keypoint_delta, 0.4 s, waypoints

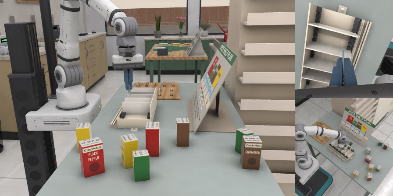R -78 277 1048, 0 100 0, -97 0 -23, 2. Base. Camera 418, -1 30 95, 100 2 0

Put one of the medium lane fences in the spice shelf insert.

R490510479496500497504500499 B500500500
